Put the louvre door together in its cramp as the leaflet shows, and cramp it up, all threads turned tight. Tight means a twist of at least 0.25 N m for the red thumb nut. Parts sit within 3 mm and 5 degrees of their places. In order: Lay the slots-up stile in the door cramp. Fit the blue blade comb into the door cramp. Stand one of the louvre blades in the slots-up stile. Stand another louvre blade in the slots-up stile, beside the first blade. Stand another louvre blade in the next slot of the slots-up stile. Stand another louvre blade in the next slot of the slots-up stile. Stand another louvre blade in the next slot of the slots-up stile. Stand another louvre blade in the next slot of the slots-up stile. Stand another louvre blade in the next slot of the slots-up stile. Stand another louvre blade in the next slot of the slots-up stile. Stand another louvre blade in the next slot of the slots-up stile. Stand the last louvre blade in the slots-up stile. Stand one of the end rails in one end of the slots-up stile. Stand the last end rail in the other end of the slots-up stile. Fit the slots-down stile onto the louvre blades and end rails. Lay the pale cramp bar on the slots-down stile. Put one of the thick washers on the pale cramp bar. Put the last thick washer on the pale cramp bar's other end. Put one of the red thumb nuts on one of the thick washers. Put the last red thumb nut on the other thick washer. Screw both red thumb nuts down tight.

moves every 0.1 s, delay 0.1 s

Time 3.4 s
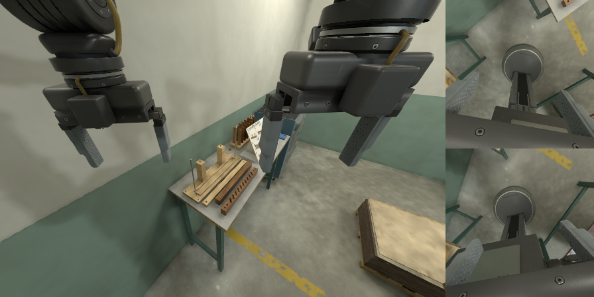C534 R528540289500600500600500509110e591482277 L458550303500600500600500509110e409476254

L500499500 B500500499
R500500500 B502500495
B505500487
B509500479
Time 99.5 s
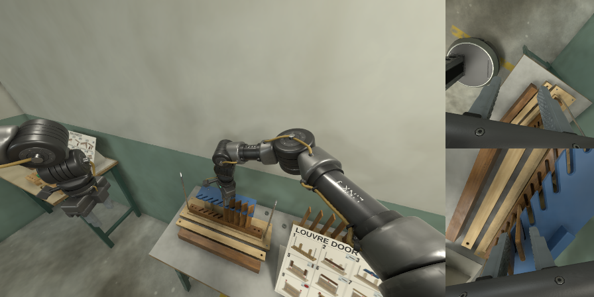C534 R503661362500600500461500592028e550566332 L402623322500600500500500600052e360536281

R501468500500506500500
R504468499500512500500
R514469499500523500500e516475500
R527473498500531500500e528474500
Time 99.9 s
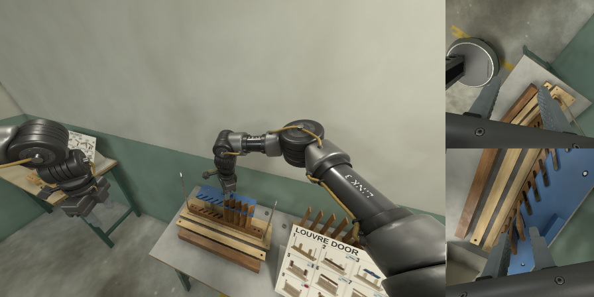C534 R504649362500600501471500596028e552560332 L402623322500600500500500600052e360536281

R545480498500533500500e543479500
R560489497500530500500e556484498
R570497496499527500500e564491495
R572501494499525500500e566497491
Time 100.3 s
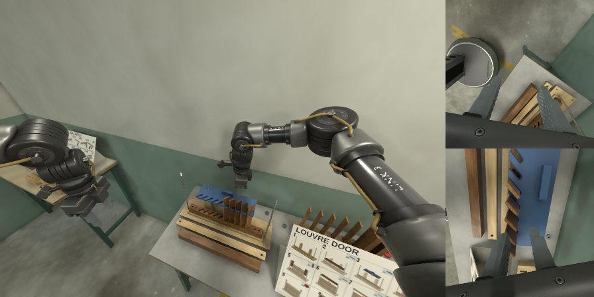C534 R522642361500600501512499599028e568551332 L402622322500600500500500600052e360536281

R571503492499524500500e566501487
R570503491500524500500
R569502490500525500500
R570502489500527500500
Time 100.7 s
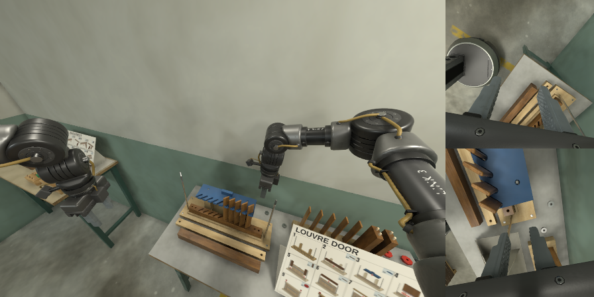C534 R549643358500600501544499590028e593550327 L401622322500600500500500600052e360536281

R571502487500528500500
R571503487500529500500e553502469
R570502487500529500500e550501466
R569502487499529500500
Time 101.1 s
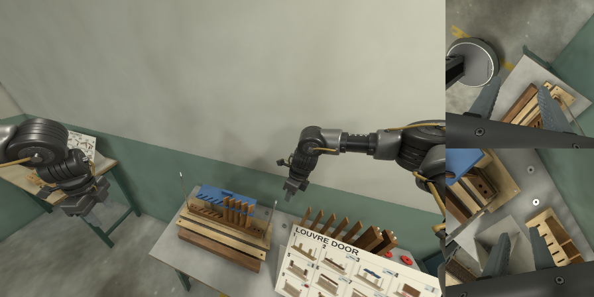C534 R576644353500600501574500568028e615552316 L401622322500600500500500600052e360536281

R570502486499530500500
R569503486500530500500
R569504486500530499500
R569505485500530499500
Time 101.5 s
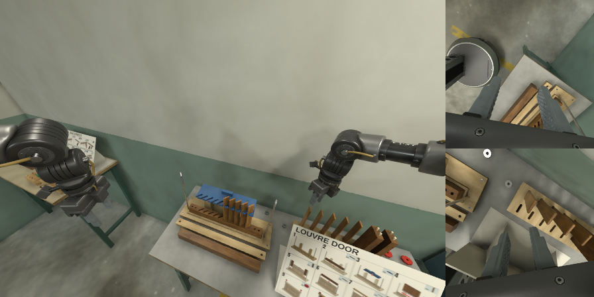C534 R606645346500600500596500529028e636556297 L401622322500600500500500600052e360536281

R569506486500530500500e527506464
R569508486500529500500e523506467
R569510486500529500500e518507472
R566513486500528499500
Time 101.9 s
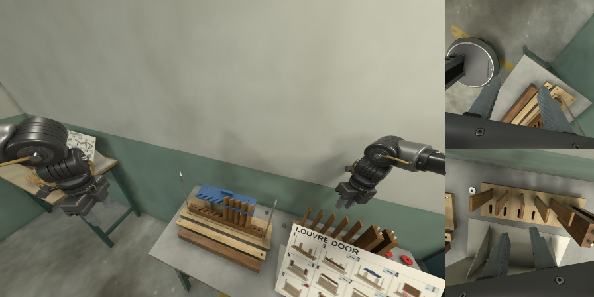C534 R629647341499600500600501494028e643557287 L401622322500600500500500600052e360536281

R558517488500524499500
R546520491500519499500
R527521495500512499500
R512520498
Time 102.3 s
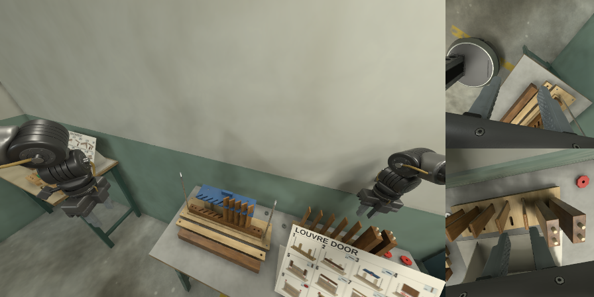C534 R650655336500600500594500465028e647562280 L401623322500600500500500600052e359536281

R502513500
hold
hold
R500500500
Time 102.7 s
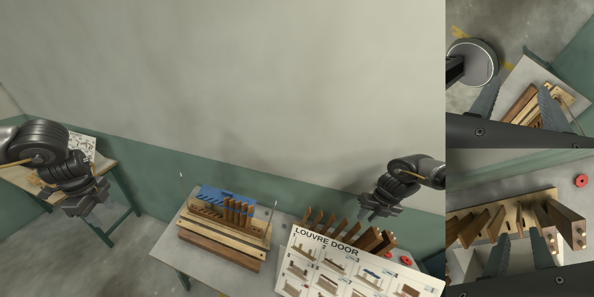C534 R652659336501600500593500462028e647564281 L402623322500600500500500600052e360536281

hold
R500506501
R499515501
R499523501
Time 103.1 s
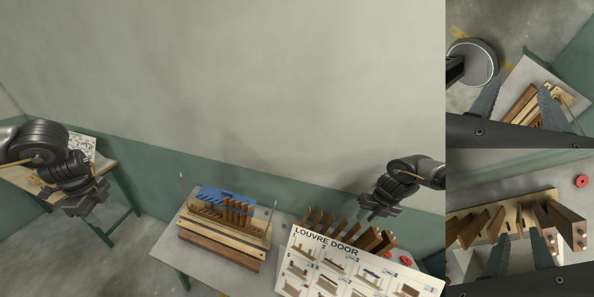C534 R652661336501600500593500463028e647565281 L401623322500600500500500600052e360536281

R499526500
R500523500
R501519500
R500512500
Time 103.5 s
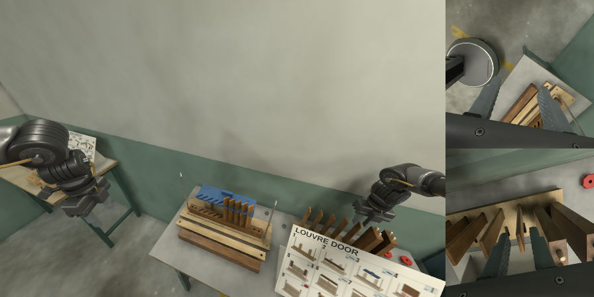C534 R651670336501600500593499463028e645569283 L401623322500600500500500600052e360536281

R499506500
hold
R500500500
hold
R501500500500500500472
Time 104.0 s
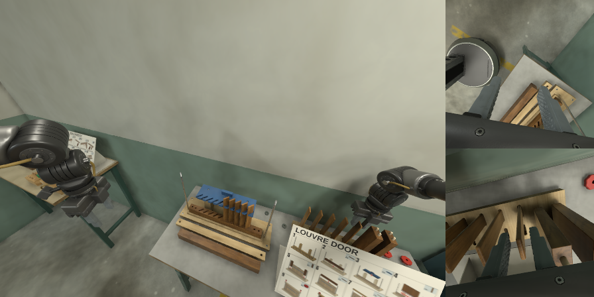C534 R651672336501600500593499463028e645570285 L401623322500600500500500600052e360536281

hold
hold
hold
hold
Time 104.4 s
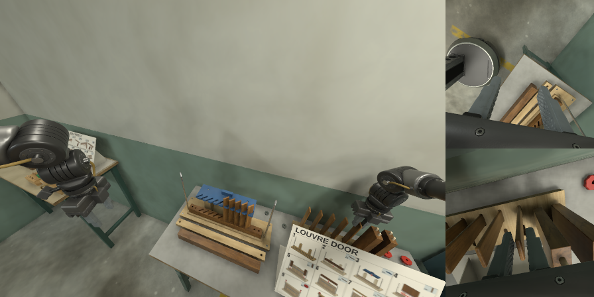C534 R652673336501600500593499463011e644570285 L401623322500600500500500600052e360536281

hold
R499498499
R500488499
R500476500
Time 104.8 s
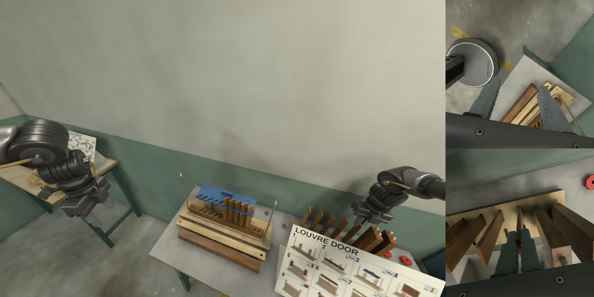C534 R651672336501600500593499463006e644570284 L401623322500600500500500600052e360536281

R499468499
R497464496499497500500
R489461486499489501500
R477459478500478501500
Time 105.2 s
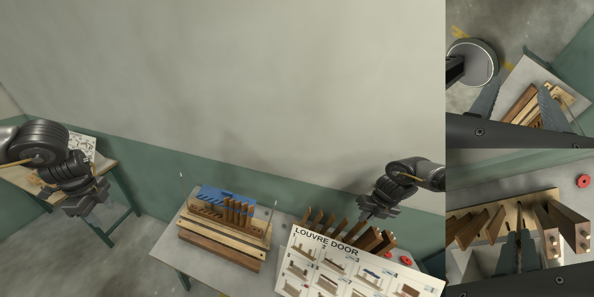C534 R651660336501600500594500465006e647566281 L401623322500600500500500600052e360536281

R460460474500467500500
R447463477500459500500
R437466485499457500500e498485502
R432469494499457500500e491477517
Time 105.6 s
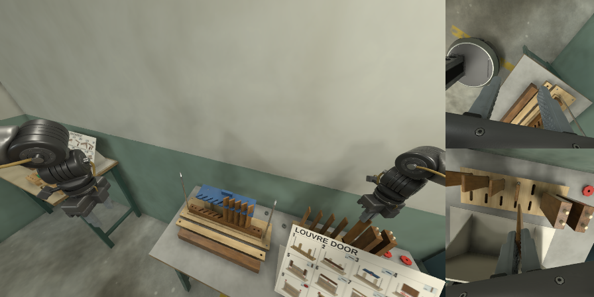C534 R635645327500600501600499509006e651562272 L401623322500600500500500600052e359536282

R430472502499459500500e484472530
R428474505498460501500e478470538
R428477506498462501500e470465544
R428481507499463501500e463464546
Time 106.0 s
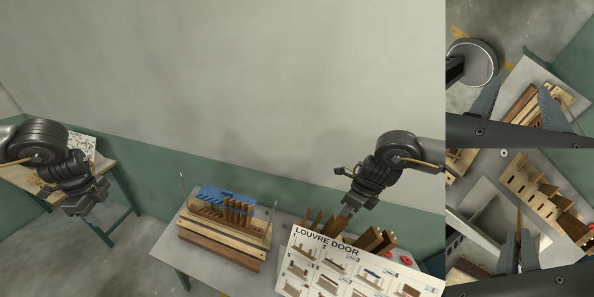C534 R609634328500600500581500558006e646552280 L402622322500600500500500600052e360536281

R427484508500465501500
R425487509500466501500
R425492509499469501500
R424497510499470500500
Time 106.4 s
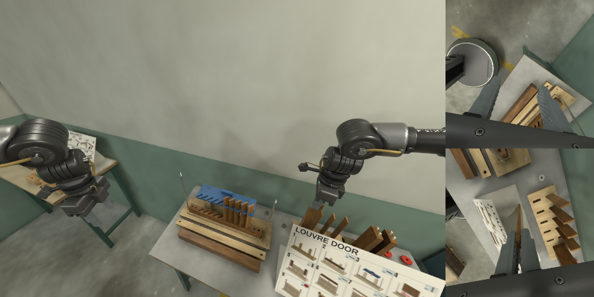C534 R581628332500600500547500588006e631540298 L401622322500600500500500600052e360536281

R424503510500472501500e439490544
R425507510500474501500e435494540
R426511509500477501500e434500536
R427514509500479501500e432506532
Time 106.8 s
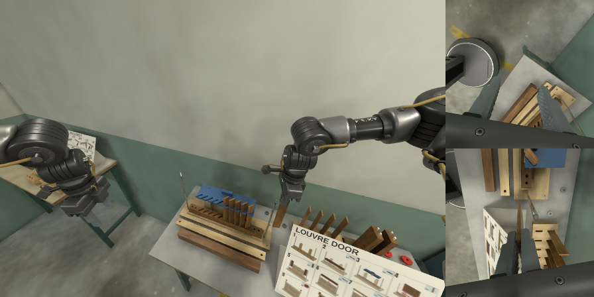C534 R552629336500600499512501599006e608536316 L401622322500600500500500600052e360536281

R429517509501480501500
R429520511501481501500
R431523512500483500500
R431526514500485500500
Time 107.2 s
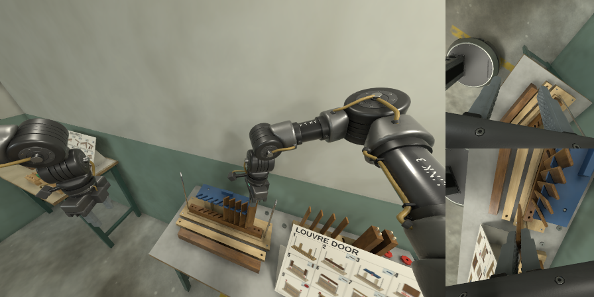C534 R525636340500600499486501599006e582539327 L401622322500600500500500600052e360536281

R433527518501486501500
R435529522501487501500
R441529530501489501500
R448529535501492500500
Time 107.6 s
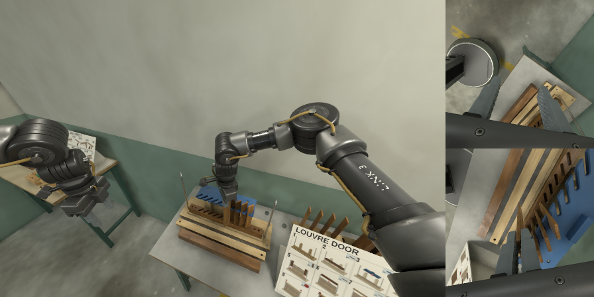C534 R500646348500600499467501595006e556548332 L402622322500600500500500600052e360536281

R461523535501495501500
R475517529501497500500
R489509518
hold
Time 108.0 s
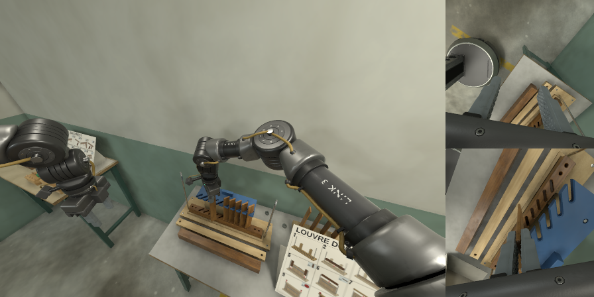C534 R486655360500600499461501592006e534559328 L402622322500600500500500600052e360536281

hold
hold
hold
hold
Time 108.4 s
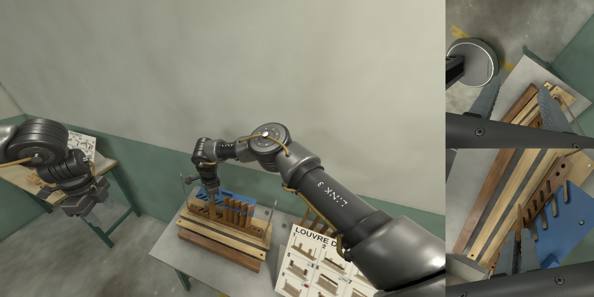C534 R485655361500600500461500592006e531560328 L401622322500600500500500600052e360536281

hold
R501500501
hold
hold
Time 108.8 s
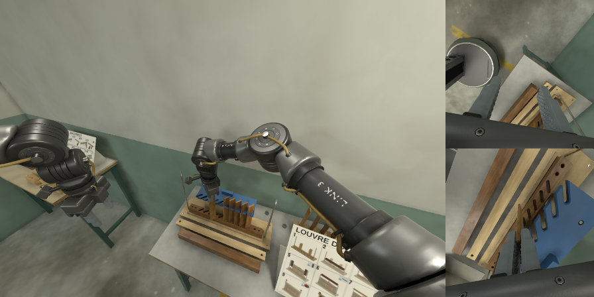C534 R486655361500600500461501592006e532560328 L402622322500600500500500600052e360536281

hold
hold
R504500501
R509499503501500501500
R514499505
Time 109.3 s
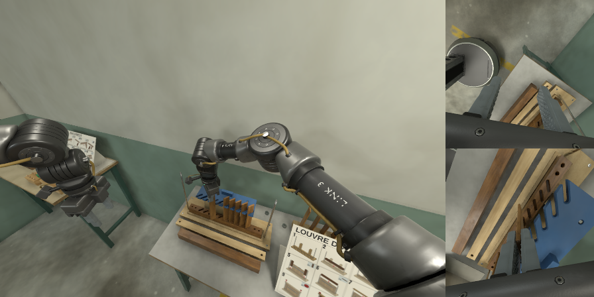C534 R486655361500600499461501592006e532560328 L402622322500600500500500600052e360536281

R516499506
R518500507
R517500508
R514503506
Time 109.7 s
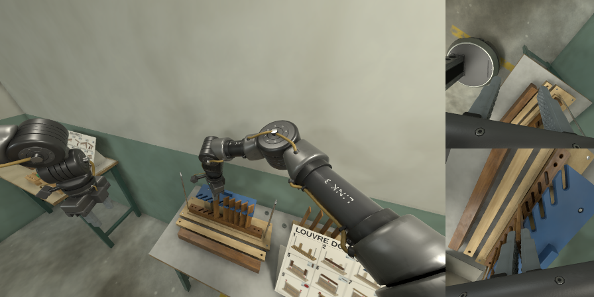C534 R491655363499600500461499592006e537559330 L401622322500600500500500600052e360536281

R510506504
R506509502
R503509501
R500510500
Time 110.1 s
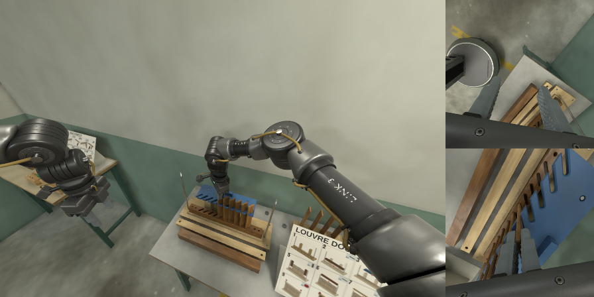C534 R496657365499600500461500592006e541560331 L402622322500600500500500600052e360536281

R500510500
R500507500
R500503500
hold
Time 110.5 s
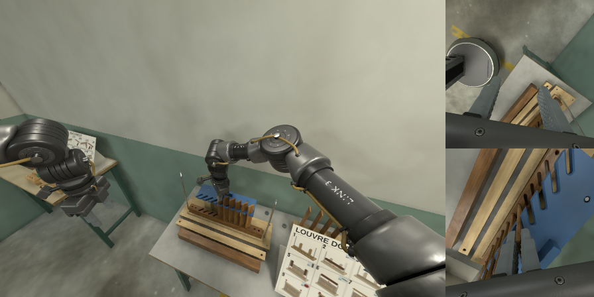C534 R496660365499600500461499592006e540563331 L402622322500600500500500600052e360536281

hold
hold
R501502500500500500522
hold
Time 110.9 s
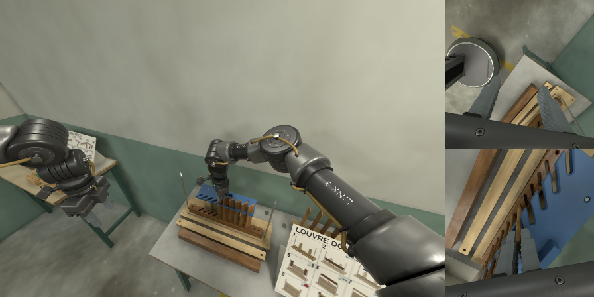C534 R496660365499600500461499592006e540563331 L402622322500600500500500600052e360536281

hold
hold
hold
hold
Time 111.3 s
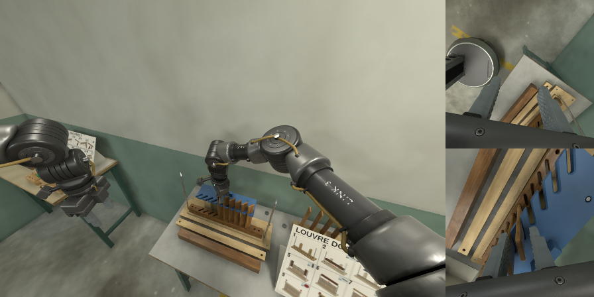C534 R496661365500600501461499592028e540563330 L402622322500600500500500600052e360536281

R500493500
R500482500
R500470501500503500500e504475500
R502464500499508500500
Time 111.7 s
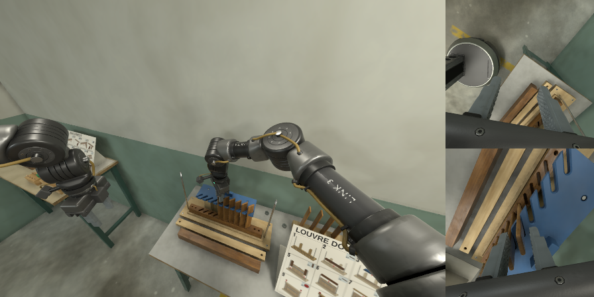C534 R496655365499600501462499592028e541558330 L402622322500600500500500600052e360536281

R513466499499517500500
R529472497500529500500
R548481497500536500500
R563491494500537500500
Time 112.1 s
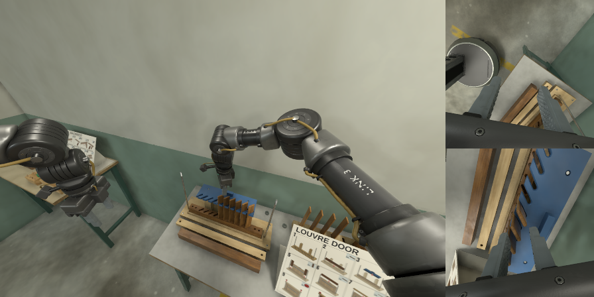C534 R503644365500600501488499599028e548552331 L402622322500600500500500600052e361536281

R572498492499534500500
R573502490499531500500e571501496
R573503490499530500500e568501491
R571503490499529500500e567501486
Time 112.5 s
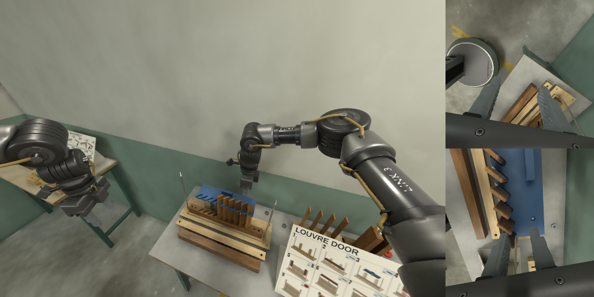C534 R529644361499600501532500595028e574552331 L401622322500600500500500600052e359536281

R572503490500529500500
R572503490500529500500
R573503490500530500500
R574503489499531500500
